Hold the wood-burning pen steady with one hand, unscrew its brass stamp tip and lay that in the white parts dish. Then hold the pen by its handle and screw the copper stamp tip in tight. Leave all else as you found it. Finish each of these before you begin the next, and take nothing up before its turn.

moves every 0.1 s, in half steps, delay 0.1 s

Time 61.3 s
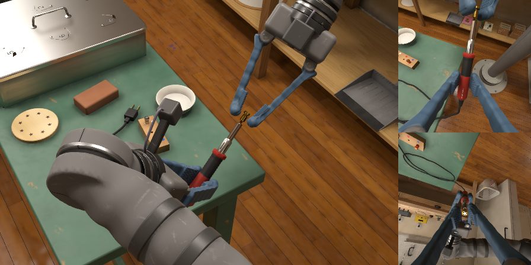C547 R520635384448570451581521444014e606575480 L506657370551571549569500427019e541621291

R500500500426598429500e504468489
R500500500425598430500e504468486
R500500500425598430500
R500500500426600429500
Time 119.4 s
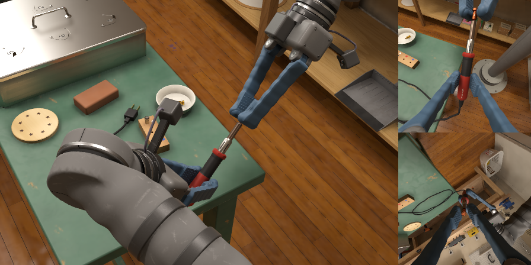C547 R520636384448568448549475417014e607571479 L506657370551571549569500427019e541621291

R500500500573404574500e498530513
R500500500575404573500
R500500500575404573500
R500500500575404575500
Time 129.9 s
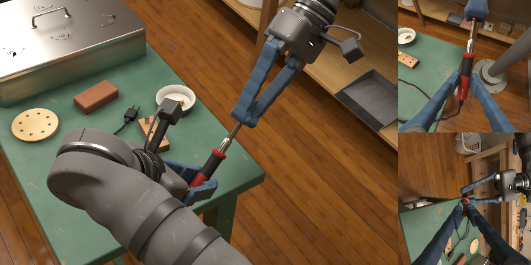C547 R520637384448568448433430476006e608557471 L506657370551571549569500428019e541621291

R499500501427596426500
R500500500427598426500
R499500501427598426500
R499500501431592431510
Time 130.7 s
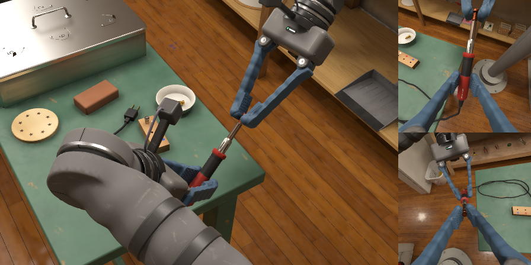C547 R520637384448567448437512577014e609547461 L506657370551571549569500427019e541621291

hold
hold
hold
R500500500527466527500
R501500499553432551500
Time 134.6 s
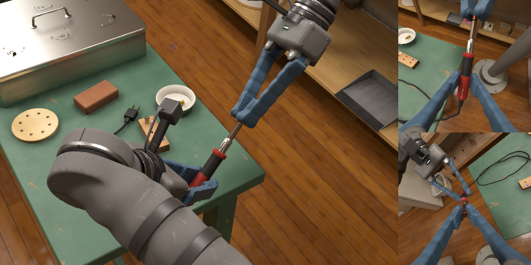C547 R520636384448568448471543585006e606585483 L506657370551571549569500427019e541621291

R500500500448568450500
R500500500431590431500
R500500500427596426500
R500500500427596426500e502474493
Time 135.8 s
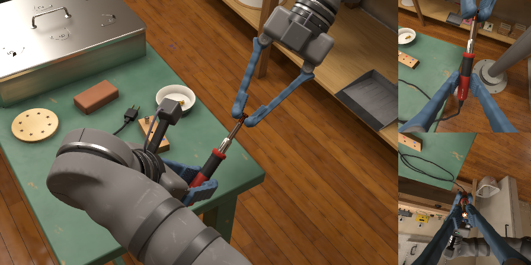C547 R520637384448568448580518443006e607575480 L506657370551571549569500428019e541621291

R500498500425596425500e502468487
R499500501425596425500
R499500501427598426500
R499500501427598426500
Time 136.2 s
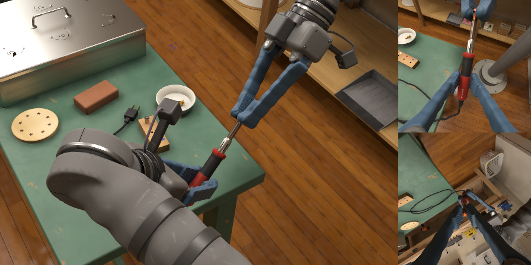C547 R520637384448568448518449416006e607568477 L506657371551571549569500428019e541621291

R500500500427598426500
R500500500427596426500e506450471
R500500500427596426500
R499500501427596426500
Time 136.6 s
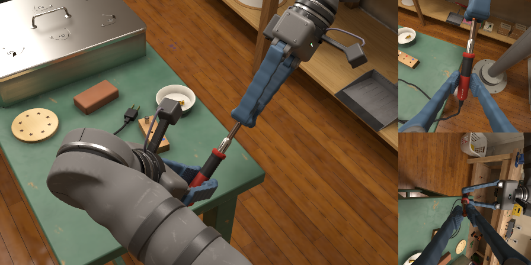C547 R520637384448568448454426450006e608562474 L506657371551571549569500428019e541621291

R500500503427598426500
R500500503427598426500
R500500500427596426500e506450452
R500500500427596426500e504460459
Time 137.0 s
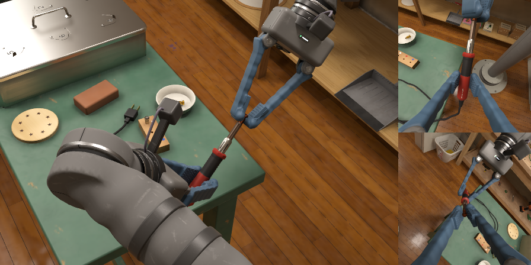C547 R520637384448568448415453523006e609553467 L506657371551571549569500428019e541621291

R499500501431590431510e502468466
R499498501453562453508e501480477
R499498501477532477500e502488487
R500500500
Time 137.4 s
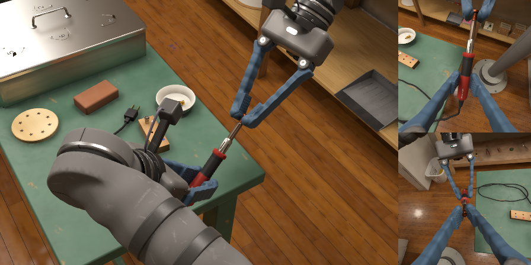C547 R520637384448567447434508575011e609547461 L506657370551571549569500427019e541621291

hold
hold
hold
hold
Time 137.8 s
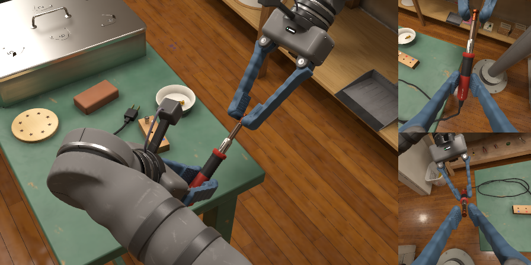C547 R520637384448567448438512577014e609547461 L506657370551571549569500427019e541621291

hold
R500500500527466524500
R500498500553432551500
R501498501569410569500
R501500501573404574500
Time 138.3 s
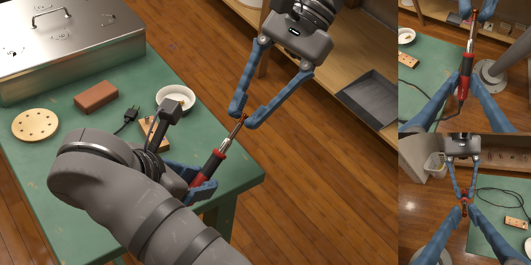C547 R520636384448568448421484559014e609548462 L506657370551571549569500427019e541621291

R503500500573404574500
R500500500573404574500
R500500500572406572500
R500500503572406572500
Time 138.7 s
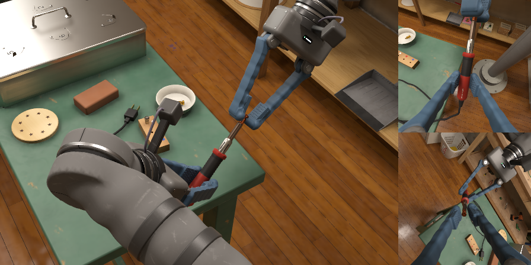C547 R520636384448568448426434488014e609553467 L506657370551571549569500427019e541621291

R500498503573406574500
R501498501573404574500
R500498500573404574500e497546527
R500500500575404573500e497540521
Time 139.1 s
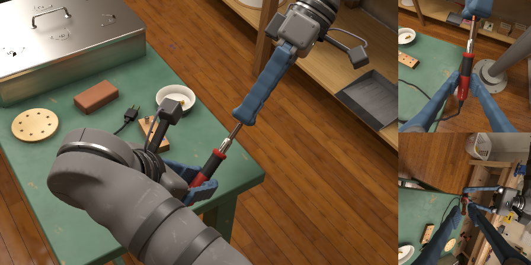C547 R520636384448568448486433427014e608564475 L506657370551571549569500427019e541621291

R500500500573404574500e496534517
R501500501573404574500
R501500501573404574500
R501500499573404574500
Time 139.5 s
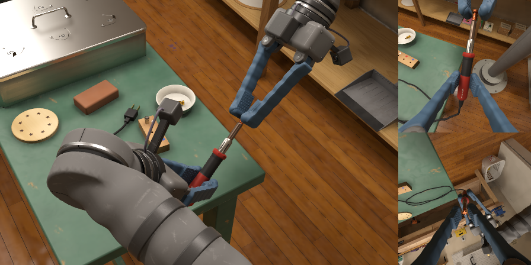C547 R520636385448568448557482420014e608571479 L506657370551571549569500427019e541621291

R500498500573404574500
R500498500573406574500e499522508
R501498501573406574500e500518506
R503500500575404575500e500518506
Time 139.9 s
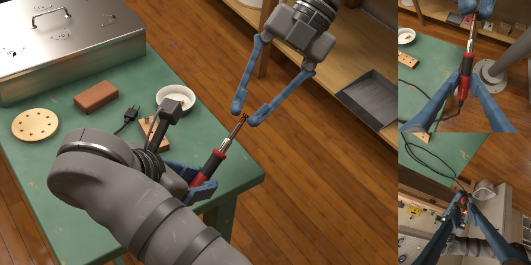C547 R520636385448567448585544471014e607577481 L506657370551571549569500427019e541621291

R501500501575404575500
R499500501573404574500
R500500500575404573500
R499498501575404573500
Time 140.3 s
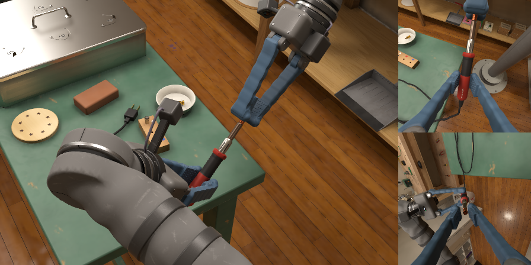C547 R521636385448567448551574545014e607580483 L506657370551571549569500427019e541621291

R501498501573404574500e500518506
R501500501569410569485e501514504
R500500500548438548500
R500500500524468524500
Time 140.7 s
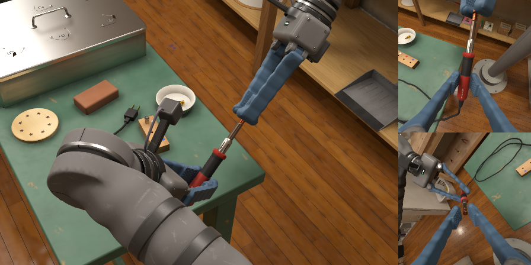C547 R521636385448568448477548585014e607584484 L506657370551571549569500427019e541621291

hold
hold
hold
hold
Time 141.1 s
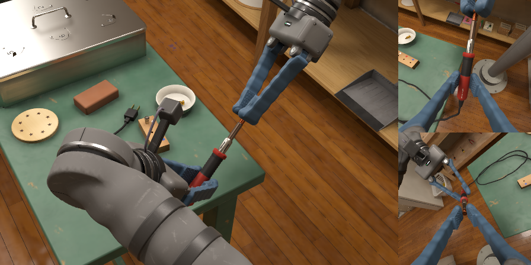C547 R521636385448568448472544585008e607585484 L506657370551571549569500427019e541621291

hold
R500500500477530477500
R500500500453562453500
R500500500437582438500
R501500499435586435500
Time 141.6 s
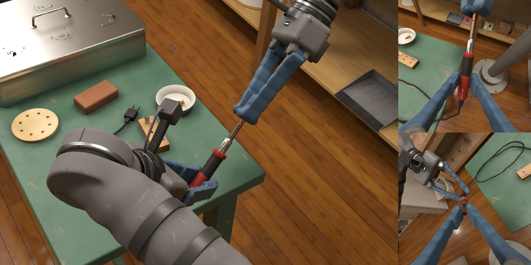C547 R521636385448568448501561579008e607583483 L506657370551571549569500427019e541621291

R501500499435586435500e502478496
R501500499433588434500e502474493
R500500500431590431500e502474493
R500500500428594428500e502476493
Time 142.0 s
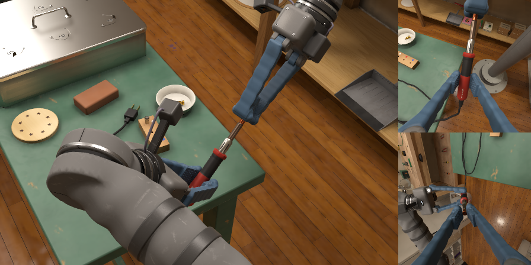C547 R521636385447567448555573540008e607581483 L506657370552571549568500427019e541621291

R499500499427596426500e501476492
R499502499427596426500e499474490
R497502497425596427500e501474489
R497504500424596426500e499474487
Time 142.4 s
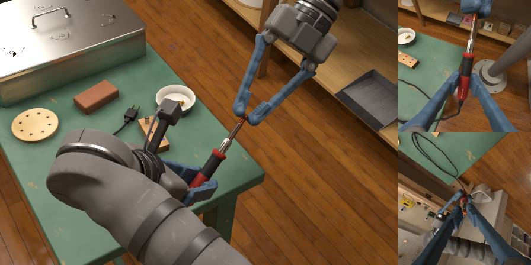C547 R521636385448568448585541468008e608576481 L506657370552571549569500427019e541621291

R497502497425596425500
R499504499425596425500
R497502497425596425500
R497504497425596425500
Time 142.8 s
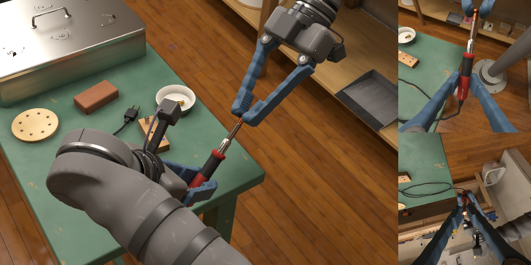C547 R520636384448568448546470416008e608570479 L506657370551571548569499428019e541621291

R496504498425596425500
R497504497427598426500e502454472
R499504499427598426500e502446466
R499504499427596426500e502444460
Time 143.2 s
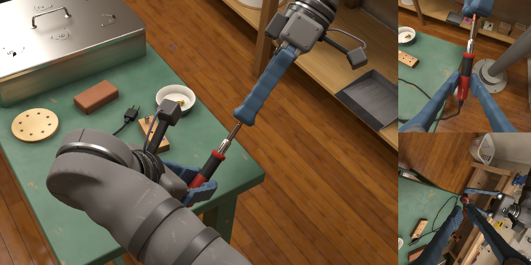C547 R520636384448567448472429436007e608563475 L506657370552571549569500427019e541621291

R499504499425596425500
R499504499425598425500
R497502497425598425500
R499502499427596426500
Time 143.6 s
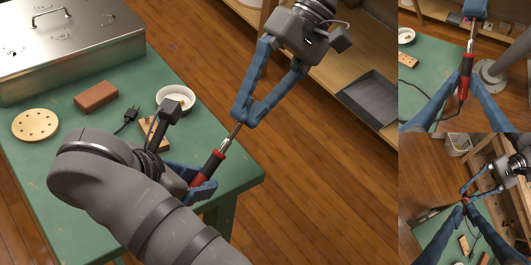C547 R520637384448567447423436494006e608556469 L506657370551571548569500427019e541621291

R497502500427596426500
R497502500431590431510
R496502498452562452508
R497502500477532477500
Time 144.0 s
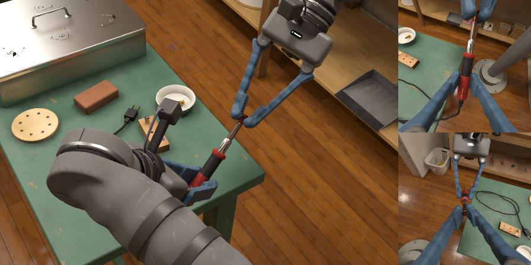C547 R520637384448567447426494567007e609549462 L506657370551571549569500428018e541621291

R499500499
hold
hold
hold
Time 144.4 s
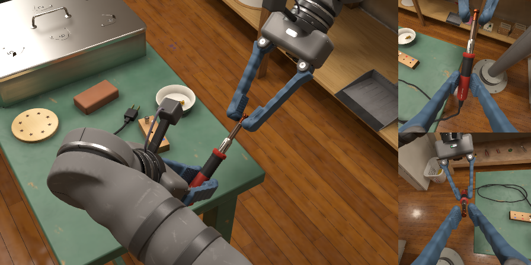C547 R519637383447567448431502573014e609547461 L506657370551571549569500427018e541621291

hold
hold
R505494506500498500509
R512486511 L499500501499500501500
R520476520e527484519 L492506515495502510500
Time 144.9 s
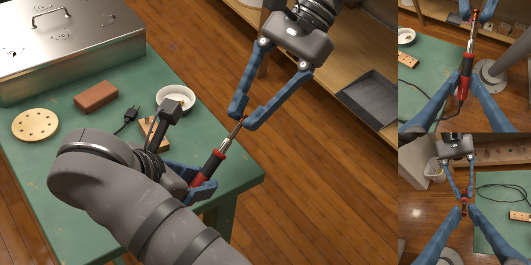C547 R520637384447567448431502572014e609547461 L506657370551571549569500427018e541621291

R526468523e534478521 L484516533489506521500
R529460530e545478530 L474526552481512533500
R533458535e549482537 L466532565473514542500
R531460532e546486534 L462536571470516545500
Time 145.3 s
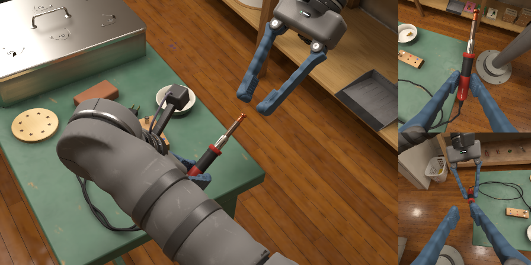C547 R525631389447567448431502572023e615544465 L503660377543581540565503424019e540619296

R524468524e535490528 L460536573469516546500
R515482514e520496517 L460536573469518546500
Re508500509 L459536571467518545500
L460538567466518543500
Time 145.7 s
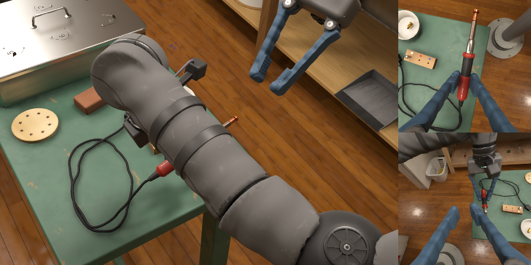C547 R529625393448567448431502572023e622542470 L495668391519597517554504416019e539612318

L464542562466518540500
L475552544475512530500
L486560526
L492560509
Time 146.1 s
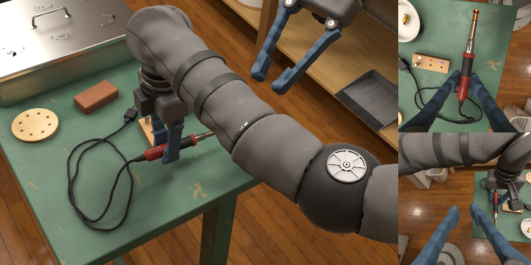C547 R529625393448567448431502572023e622542470 L490677400500600499546499411019e542611335

L498550504
L500532503
L500520500500500500511
L500510500
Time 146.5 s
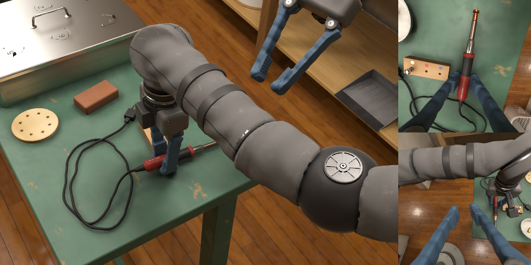C547 R529625393448567448431502572023e622542470 L490684401500600500546500411019e543615337

hold
hold
hold
hold
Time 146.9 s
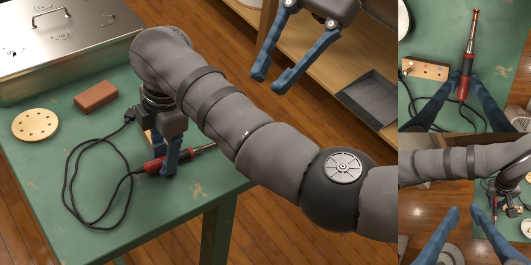C547 R529625393448567448431502572023e622542470 L490684401500600500546499411019e543615337

hold
hold
hold
hold
L500490500500500500510
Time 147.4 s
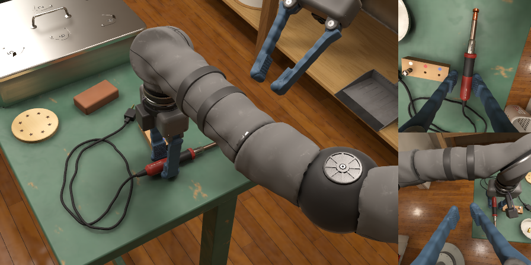C547 R529625393448567448431502572023e622542470 L490684401500600500546499411030e543615337

L500478500
L500462500
L500448500
L499434499
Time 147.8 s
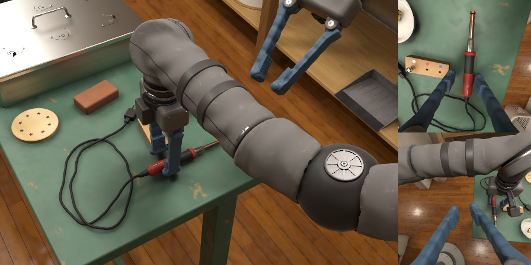C547 R529625393448567448431502572023e622542470 L490678401500600500546500411040e543612336

L499424499
L500432500
L501446501
L501468501
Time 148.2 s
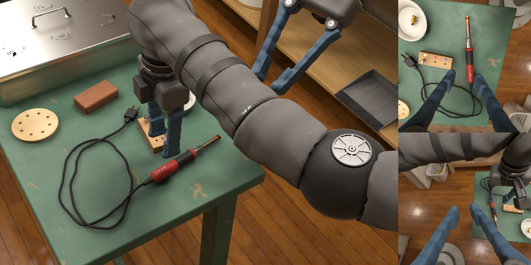C547 R529625393448567448431502572023e622542470 L490666401500600500546500411040e542605336

hold
hold
hold
L488504511508494509472e495522483
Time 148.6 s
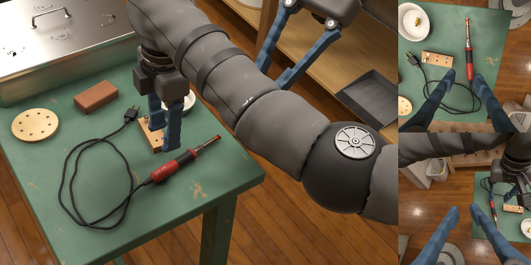C547 R529625393448567448431502572023e622542470 L490664401500600500546499411040e542604336

L473510524517486519500
L457516536528476531500
L448516546536470538500e491550444
L443516553543468539500e494556444
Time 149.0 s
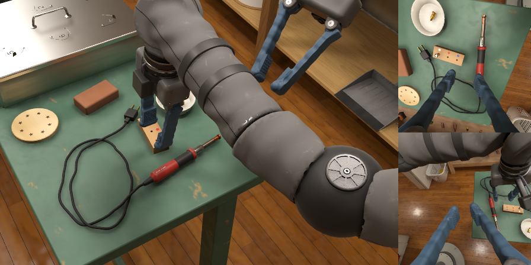C547 R529625393448567448431502572023e622542470 L485666405487599510554515417036e541609332

L440516556547468538500e496554447
L441516554550468536500e500556452
L443518553550470533500e505556461
L455532545539478527500e508552479
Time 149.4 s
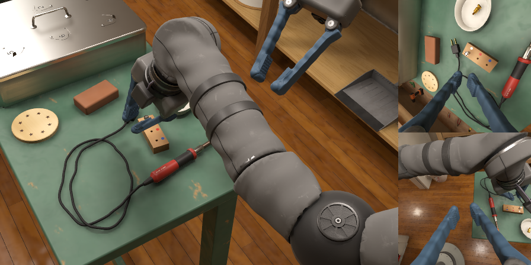C547 R529625393448567448431502572023e622542471 L473670416458585533562553442012e540620322

L465546533526488517500e509540495
L478554520514494509500e508530506
L484554512
L490540509
